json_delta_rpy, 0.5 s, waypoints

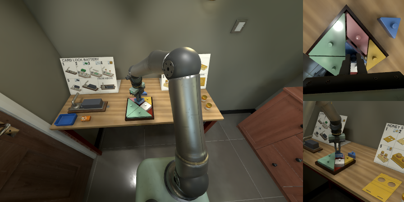R 528 210 95, 0 0 -100, 78 -62 0, 13. Camera 10 146 651, 66 -4 -75, -6 -100 0

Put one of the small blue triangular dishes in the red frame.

{"arm": {"position": {"x": 0.1, "y": -1.0, "z": -24.8}, "grip": 0.00}}
